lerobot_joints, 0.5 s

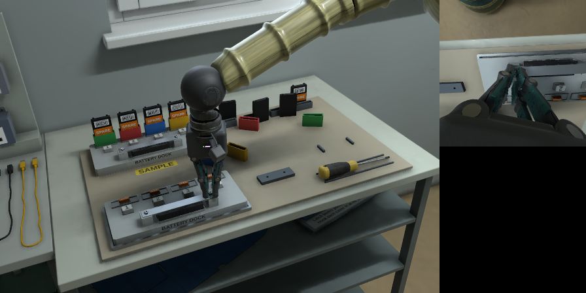R joints 114 21 63 103 109 68 -68, 695 44 78, 0 1 -100, 62 78 1, 8. Torso joints 500. Base. Camera 71 503 667, 66 -52 -54, -64 -76 -5
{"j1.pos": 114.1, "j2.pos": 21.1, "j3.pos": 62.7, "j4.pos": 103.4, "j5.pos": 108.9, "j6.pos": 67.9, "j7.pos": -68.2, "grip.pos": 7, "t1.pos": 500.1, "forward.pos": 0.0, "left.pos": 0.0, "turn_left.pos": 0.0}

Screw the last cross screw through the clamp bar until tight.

{"j1.pos": 119.7, "j2.pos": 18.6, "j3.pos": 56.0, "j4.pos": 105.2, "j5.pos": 113.7, "j6.pos": 62.3, "j7.pos": -9.1, "grip.pos": 0, "t1.pos": 500.0, "forward.pos": 0.0, "left.pos": 0.0, "turn_left.pos": 0.0}
